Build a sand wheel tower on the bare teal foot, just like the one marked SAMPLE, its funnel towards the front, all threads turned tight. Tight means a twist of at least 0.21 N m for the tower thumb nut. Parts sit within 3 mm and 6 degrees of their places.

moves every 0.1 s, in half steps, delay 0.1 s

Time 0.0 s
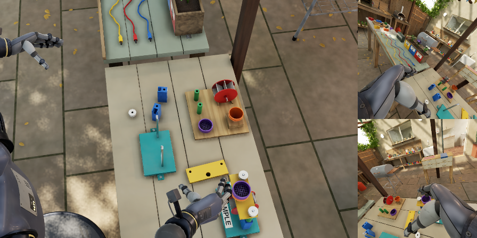C559 R522760353494560580599495512096t515488623i521606624m504606625r487607622l472604602e475784255 L399766474584549477476495403096t515512623i521394624m504394625r487393622l472396602e319815451

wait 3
Re497494495 Le499500490
R500502500e493490493 L500502500e501498482
Re491488491 Le499498478
Re491488491 Le499498476
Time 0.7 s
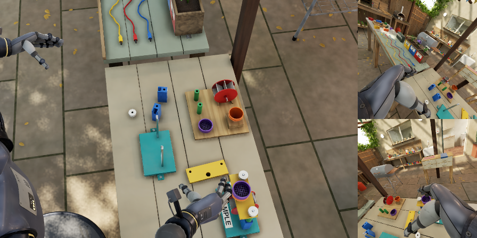C559 R522760354494560580599495512096t515488623i521606624m504606625r487607622l472604602e474783255 L399766474584549477476495403096t515512623i521394624m504394625r487393622l472396602e319815450

Re489484490 Le500496472
Re488480488 Le501494468
Re488478488 Le501492464
Re486476488 Le501492462
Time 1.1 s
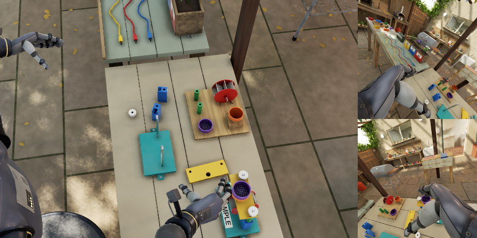C559 R522760354494560580599495512096t515488623i521606624m504606625r487607622l472604602e472780253 L399766474584549477476495403096t515512623i521394624m504394625r487393622l472396602e319814444

Re486474488 Le502490458
Re486474488 Le502486456
Re486472488 Le503484454
Re486472488 Le503482454
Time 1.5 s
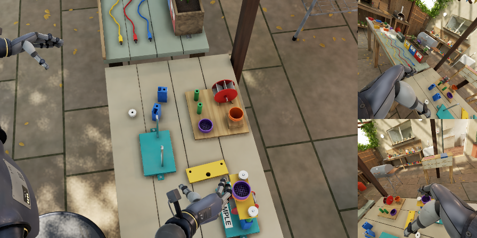C559 R522760354494560580599495512096t515488623i521606624m504606625r487607622l472604602e469774250 L399766474584549477476495403096t515512623i521394624m504394625r487393622l472396602e320811435

Re485472490 Le505482454
Re487472490 Le505480454
Re487472492 Le504478456
Re487472492 Le504476456
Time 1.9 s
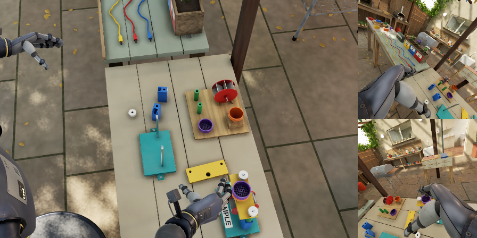C559 R522760353494560580599495511096t515488623i521606624m504606625r487607622l472604602e466768248 L399766474584549477476495403096t515512623i521394624m504394625r487393622l472396602e321807425

Re487470492 Le506474456
Re487470494 Le506472458
Re489474494 Le505474462
Re490478497 Le504476470
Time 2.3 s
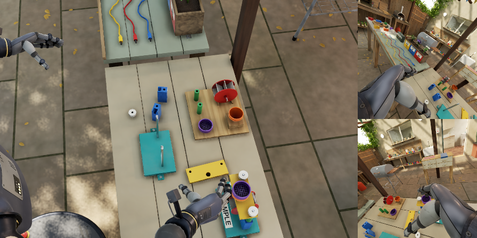C559 R522760354494560580599495512096t515488623i521606624m504606625r487607622l472604602e464762246 L399766474584549477476495403096t515512623i521394624m504394625r487393622l472396602e322802416

R500498500e492482497 L500498500e503480476
Re494484499 Le505484480
hold
Re496492499 Le501490490
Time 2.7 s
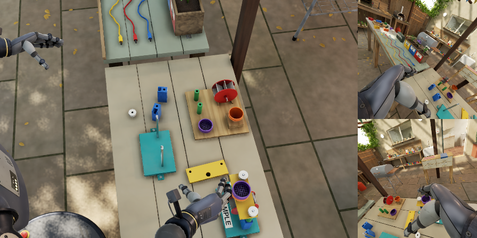C559 R522760353494560580599495512096t515488623i521606624m504606625r487607622l472604602e462757246 L399766474584549477476495403096t515512623i521394624m504394625r487393622l472396602e323797410

R500498500
hold
hold
hold
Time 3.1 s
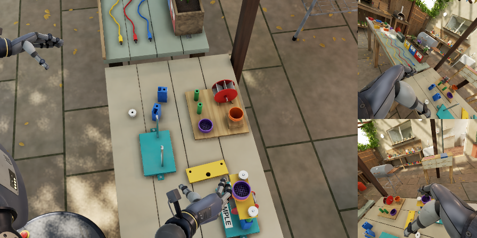C559 R522760353494560579599495511096t515488623i521606624m504606625r487607622l472604602e461756246 L399766474584549477476495403096t515512623i521394624m504394625r487393622l472396602e323796409

hold
L498498500 B501500500
L494498497 B502500500
L493500495 B504500500
L491500495 B506500500
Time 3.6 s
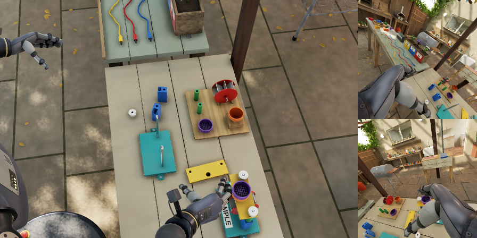C559 R523760354494560580599495511096t515488623i521606624m504606625r487607622l472604602e462756246 L399766474584549477476495403096t515512623i521394624m504394625r487393622l472396602e323796409

L487500494 B508500500
L485500494 B509500500
L481500493 B510500500
L479500491 B512500500
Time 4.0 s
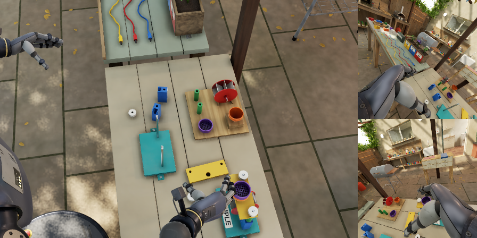C559 R526760355494560580599495511096t515488623i521606624m504606625r487607622l472604602e465756247 L399766474584549477476495403096t515512623i521394624m504394625r487393622l472396602e325795407

L477500489 B513500500
L475500488 B514500500
L473500488 B514500500
L471500488 B515500500
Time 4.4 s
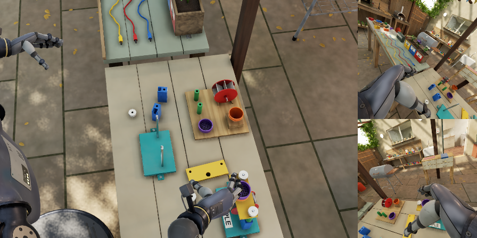C559 R530760357494560580599495511096t515488623i521606624m504606625r487607622l472604602e470756249 L399766474584549477476495403096t515512623i521394624m504394625r487393622l472396602e328794405

L471500488 B516500500
L471500488 B516500500
L471500488 B516500500
L470500486 B517500500
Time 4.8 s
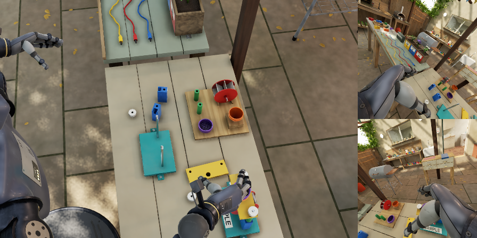C559 R537759360494560580599495511096t515488623i521606624m504606625r487607622l472604602e476756252 L399766474584549477476495403096t515512623i521394624m504394625r487393622l472396602e331793403

L470500486 B517500500
L471500488 B516500500
L471500488 B515500500
L471500488 B515500500
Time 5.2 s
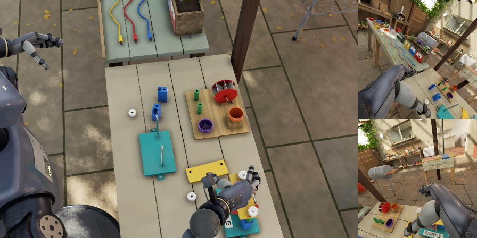C559 R543760363494560580599495511096t515488623i521606624m504606625r487607622l472604602e482756255 L399766474584549477476495403096t515512623i521394624m504394625r487393622l472396602e336791400

L473500488 B515500500
L477500489 B514500500
L479500491 B512500500
L479500491 B511500500
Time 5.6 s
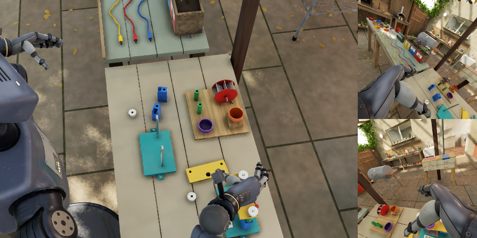C559 R549760365494560580599495511096t515488623i521606624m504606625r487607622l472604602e488756258 L399766474584549477476495403096t515512623i521394624m504394625r487393622l472396602e341790398

L481500491 B509500500
L485500494 B508500500
L486500496 B507500500
L490500497e505500497 B505500500
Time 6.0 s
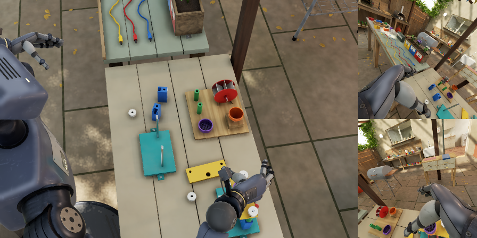C559 R553760367494560580599495512096t515488623i521606624m504606625r487607622l472604602e492756259 L399766474584549477476495403096t515512623i521394624m504394625r487393622l472396602e344789397

L494500497 B503500500
hold
hold
hold
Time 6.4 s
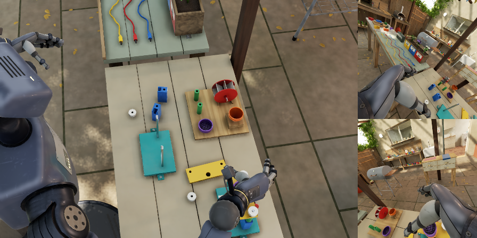C559 R554760368494560579599495511096t515488623i521606624m504606625r487607622l472604602e493756260 L399766474584549477476495403096t515512623i521394624m504394625r487393622l472396602e346789397

hold
hold
hold
Lr500502500
Li501500500m501500500r500520501l501508504
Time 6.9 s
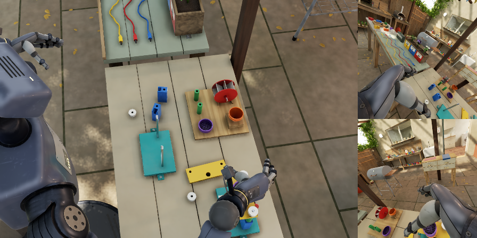C559 R554760368494560579599495511096t515488623i521606624m504606625r487607622l472604602e493756260 L399766474584549477476495403096t515512623i521394624m504394625r487393622l472396602e346789397

Li502500500r501551487l503537506
Li502500500m502500500r502562457l507561486
Lr502541448l506553460
Lr502515463l504526456
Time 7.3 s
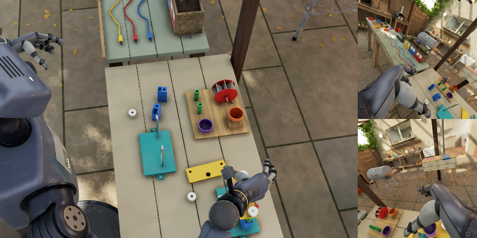C559 R554760368494560580599495511096t515488623i521606624m504606625r487607622l472604602e493756260 L399766474584549477476495403096t515512623i523395624m505394625r488446606l475436607e346789397

Lr501501487l500504474
Ll500500492
R497502495500498500500 Lr500499496l501500495
R484508467498492502500 Ll501499496
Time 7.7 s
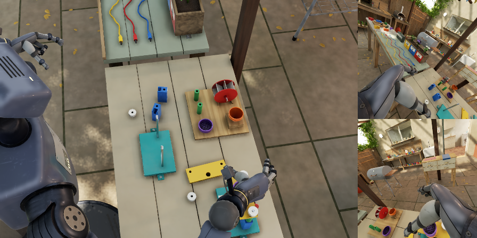C559 R554760368494560580599495511096t515488623i521606624m504606625r487607622l472604602e493756260 L399766474584549477476495403096t515512623i523394624m506394625r490460570l478462564e346789397

R470516439495484503500 Lr500500498l500499497
R460534428495482503500 Lr500500499
R453550433495482503500
R456558443495482503500
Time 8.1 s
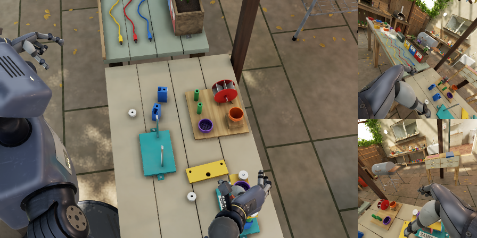C559 R548764357485562577598497521096t515488623i521606624m504606625r487607622l472604602e486747249 L399766474584549477476495403096t515512623i523394624m506394625r490460567l479461560e346789397

R464554454493482503500
R480534473496488501500
hold
R498500498500498500500
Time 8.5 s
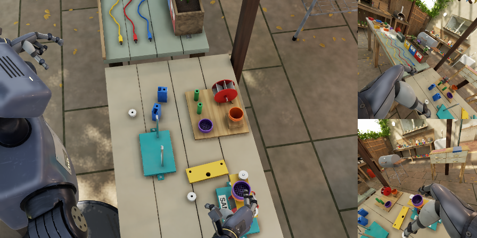C559 R540774347476564573595500532096t515488623i521606624m504606625r487607622l472604602e480737241 L399766474584549477476495403096t515512623i523394624m506394625r490460566l479461560e346789397

hold
hold
hold
L502500500
L510502503498502500500
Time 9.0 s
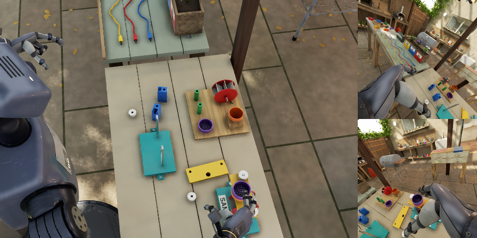C559 R540774347475564572595500533096t515488623i521606624m504606625r487607622l472604602e480736241 L399766474584549477476495403096t515512623i523394624m506394625r490460566l479461560e346789397

L521504509496502499500
L532504515494502499500
L546504517492504499500
L556506518492506501500
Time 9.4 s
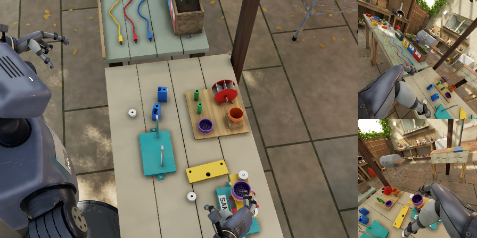C559 R540774347475564572595500533096t515488623i521606624m504606625r487607622l472604602e480736241 L404767476584548474474492404096t515512623i523394624m506394625r490460566l479461560e346789400

L566506519492506501500
L576504519490506503500
L585504516489508505500
L591504511491508505500
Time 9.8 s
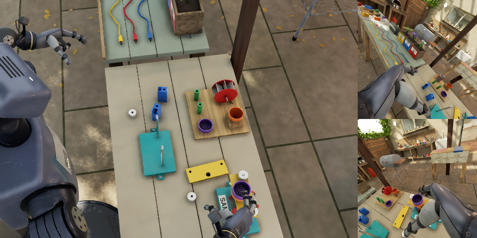C559 R540774347475564572595500533096t515488623i521606624m504606625r487607622l472604602e480736241 L419768480582546466469484406096t515512623i523394624m506394625r490460566l479461560e346791412

L596502506493506507500
L599502500495504509500e516494583
L598502494499504510500e514488587
L595502487501504510500e516482589
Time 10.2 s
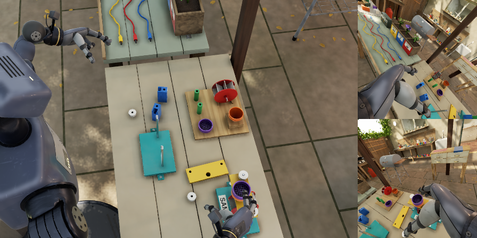C559 R540774347475564572595500533096t515488623i521606624m504606625r487607622l472604602e480736241 L440769480577549459466477409096t515512623i523394624m506394625r490460566l479461560e350791430

L591502483503502510500e520476590
L586504478507502511500e520470586
L578508475508500511500e520464584
L570510474511500510500e521458580
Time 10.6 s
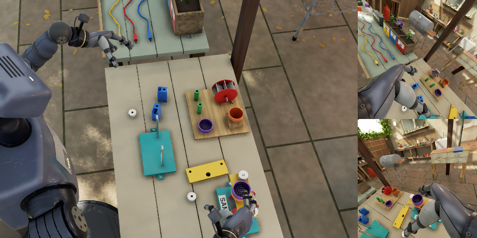C559 R540774347475564572595500533096t515488623i521606624m504606625r487607622l472604602e480736241 L460770476572557459466477409096t515512623i523394624m506394625r490460566l479461560e353786450

L561512472511500508500e520456576
L548516473513498508500e518452569
L538516475513498506500e515450563
L529518480514498504500e514448555
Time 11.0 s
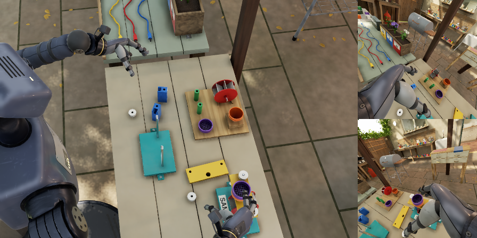C559 R540774347475564572595500533096t515488623i521606624m504606625r487607622l472604602e480737241 L472774471568565465468484407096t515512623i523394624m506394625r490460566l479461560e358777466

R500500500 L523520483514500504500e513448550
L516518486514500502500e512448544
L508518489512500502500e509452536
L503516490510500501500e506456529
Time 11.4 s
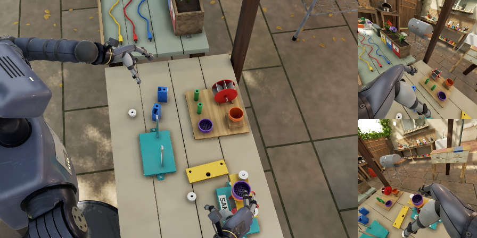C559 R540774347475564572595500533096t515488623i521606624m504606625r487607622l472604602e480737241 L476778468567569473469493405096t515512623i523394624m506394625r490460566l479461560e361765477

L501514494510500501500e507460525
L499512496508500501500e505466519
L498510498506500501500e502474514
L498506500504500501500e503480510
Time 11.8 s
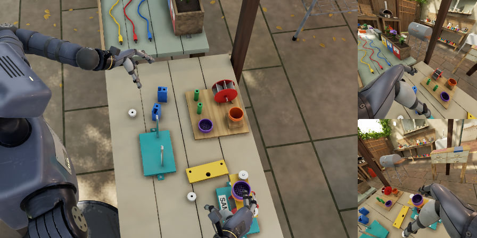C559 R540774347475564572595500533096t515488623i521606624m504606625r487607622l472604602e480737241 L476781467566572477469499405096t515512623i523394624m506394625r490460566l479461560e362757483

L498504500e501488506
L498502500e499494504
Le500498502
hold
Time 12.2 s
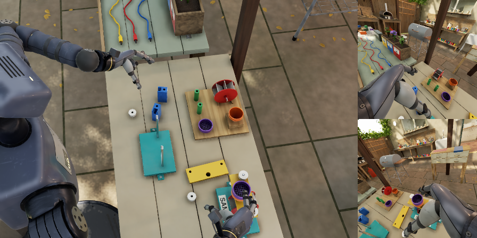C559 R540774347475564572595500533096t515488623i521606624m504606625r487607622l472604602e480737241 L476782467566572478469500405096t515512623i523394624m506394625r490460566l479461560e362754484

hold
L487524508t500498501i500503501m500502500
L474554514t500490501i500513501m500510500
L476578511t500489501i500514501m500512500
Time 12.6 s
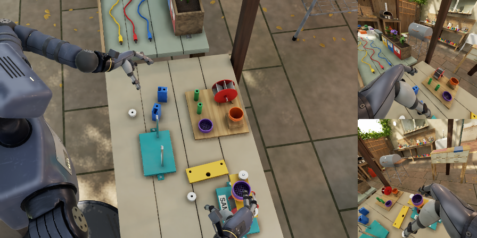C559 R540774347475564572595500533096t515488623i521606624m504606625r487607622l472604602e480737241 L474785468566572478469500405096t515511623i523396625m506395625r490460566l479461560e361753484

L489592507t500486501i501511500m500512500e480544467
L498600502t500488500i501510500m500512500e489558462
L502600498t500488500i500504500m500512500e494564457
L507598495t500495500i500504500m500505500e501568454
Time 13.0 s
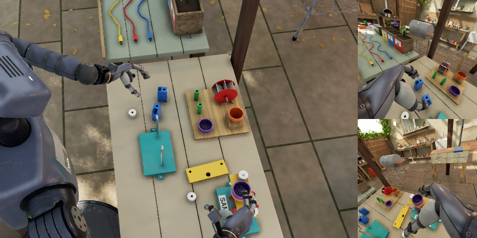C559 R540774347475564572595500533096t515488623i521606624m504606625r487607622l472604602e480736241 L472805469566572478469500405067t515494625i524413626m506412625r490460566l479461560e356760478

L509594493t499500500i500500499e506566454
L516584490t500493500i500505500m500503500r500500499l500500499e514560458
L520566489t500498500i500503500m500503500r499500500l501500500e519550464
L515536494t501492499i500505500m500505499r500500499l500500499e515528480
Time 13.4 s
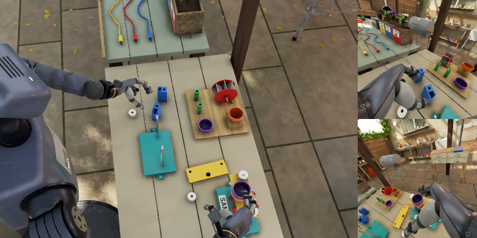C559 R540774347475564572595500533096t515488623i521606624m504606625r487607622l472604602e480737241 L475825467566572478469500405056t515488625i524417625m506417625r490460566l478461559e357774468

L504512499t500502500i500501500m501500500r500500501l500500501
L500500500t500502500i500499500m500499500
hold
L502502498i500499500
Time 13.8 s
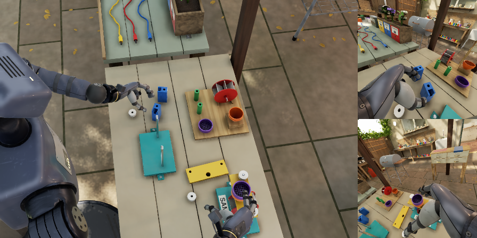C559 R540774347475564572595500533096t515488623i521606624m504606625r487607622l472604602e480737241 L476828467566572478469500405055t515488624i524418625m506418625r490460566l478461560e359778465

L520520491
L537538483500498500500
L539540483
L530532488
